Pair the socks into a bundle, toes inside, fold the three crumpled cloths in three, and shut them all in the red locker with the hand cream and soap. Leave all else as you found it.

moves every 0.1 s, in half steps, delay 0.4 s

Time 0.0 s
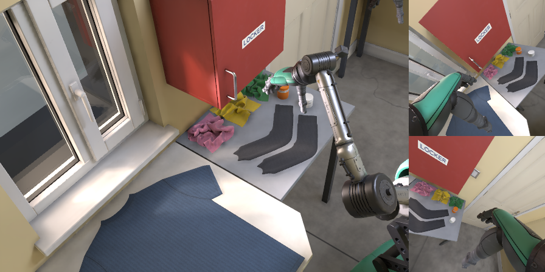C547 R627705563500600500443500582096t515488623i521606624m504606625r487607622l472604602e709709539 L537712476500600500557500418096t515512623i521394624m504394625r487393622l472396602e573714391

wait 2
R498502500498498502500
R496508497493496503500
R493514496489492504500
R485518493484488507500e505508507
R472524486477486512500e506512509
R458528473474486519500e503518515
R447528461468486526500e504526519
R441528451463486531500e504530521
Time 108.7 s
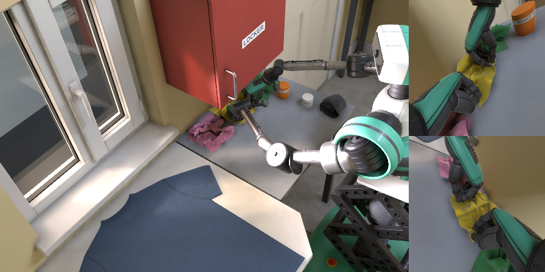C547 R522848616497600500400497499000t517543623i522558626m503556625r488550622l473552609e627787598 L505849592499600504518504402000t515448618i520444624m503446624r487447622l472445610e539793488

L502484500t501502501i500506498m501500500r500496500l500495500
L500480500t500515505i500499500m500496501r500494500
L498480500t500517505i501498501m500494502r500494500l500494500
L498486500t500516504i500496501m500493502r500494500l500494500
L500494500500498500500t500507502m500497501r500497500l500496500
L500498500498496500500t500506500i500495500m500495500r500495500l500495500
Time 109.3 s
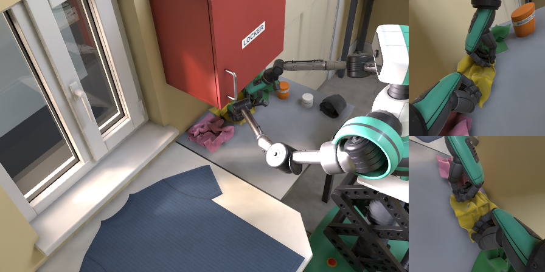C547 R522848616497600500400497499000t517543623i522558626m503556625r488550622l473552609e627787598 L505848592499600504518504402000t515449619i520443625m504447624r487447622l472445610e538793488

L498500502498496500500t500502500i500498500m500499500r500498500l500498500
L498498502500494500500t500506500i500495500m500495500r500494500l500495500
L498498502500492500500t500502500i500499500m500498500r500498500l500498500
L498500502500492500500t500506500i500494500m500494500r500494500l501494500
L498498502500492500500t500501500i500499500m500498500r500499500l501499500
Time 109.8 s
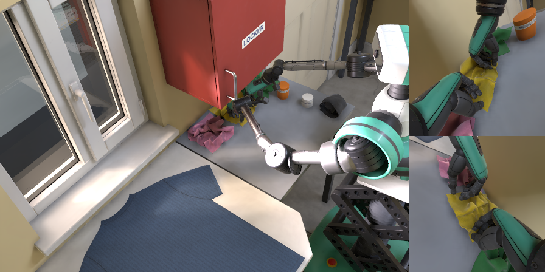C547 R522848616497600500400497499000t517543623i522558626m503556625r488550622l473552609e627787598 L505845591499600503520503402013t515467625i521439626m504439626r487439622l472437610e538792487

L498500502500490500500t500506500i500493500m500494500r500494500l500494500
L498500502500490500500t500502500i500499500m500499500r500499500l500499500
L497500504500490500500t500507500i500493500m500494500r500494500l500493500
L495498503500490500500t501502500i500499500m500499500r500499500l500499500
L496498501498490500500t501506500i500494500m500493500r500494500l500494500
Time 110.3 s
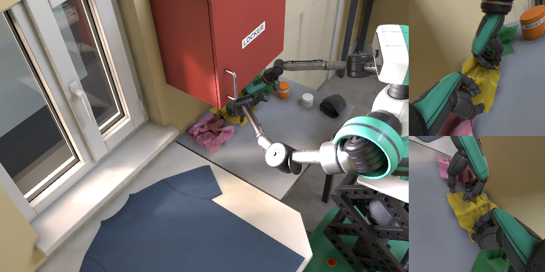C547 R522848616497600500400497499000t517543623i522558626m503556625r488550622l473552609e627787598 L504844592499600503526503404025t515473624i521433626m504433625r487432622l473431610e538792488

L498498502498490500500t500501500i500499500m500499500r500499500l500499499
L498500502500490500500t500506500i500494500m500493500r500493500l500493499
L498500502500492500500t500502500i500499500m500499500r500499500l500499500e496496499
L498500502500492500500t500507500i500494500m500494500r500494500l500494500
L498500502500492500500t500501500i500499500m500499500r500499500l500499500
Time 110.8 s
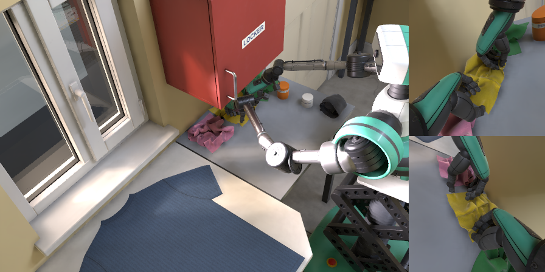C547 R522848616497600500400497499000t517543623i522558626m503556625r488550622l473552609e627787598 L503844592499600503535503407035t515478624i521428626m504428626r487428622l472426610e538792488

L500500502500494500500t500506500i500494500m500494500r500494500l500494500
L500500502500496500500t500506500i500494500m500494500r500494500l501496500
hold
L498500500l500497500
hold
